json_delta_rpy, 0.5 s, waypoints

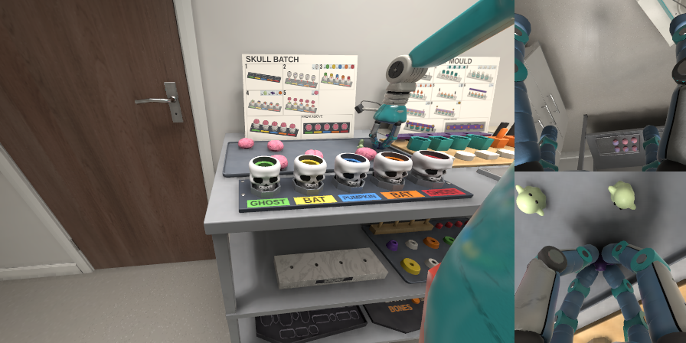R 284 -725 20, 0 1 -100, -50 -86 -1, 11, tips 0 -12 124, 11 0 124, 0 13 124, -12 0 124. L 396 370 265, 0 0 -100, 0 -100 0, 126, tips 0 73 123, 73 0 123, 0 -73 123, -73 0 123. Base. Head -41 29. Camera 145 -60 214, 66 -58 -48, -66 -75 0

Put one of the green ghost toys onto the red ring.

{"right": {"position": {"x": -0.7, "y": -0.3, "z": 0.1}, "rotation": {"roll": 0.1, "pitch": 0.1, "yaw": -0.4}, "grip": 0.17, "thumb": {"thumb_x": 0.0, "thumb_y": -5.0, "thumb_z": 0.0}, "index": {"index_x": 5.8, "index_y": 0.0, "index_z": -0.6}, "middle": {"middle_x": 0.0, "middle_y": 4.8, "middle_z": -0.1}, "ring": {"ring_x": -4.9, "ring_y": 0.0, "ring_z": 0.0}}, "left": {"position": {"x": 0.2, "y": 0.0, "z": 0.0}}, "base": {"forward": -0.4, "left": -0.1, "turn_left": 0.0}}
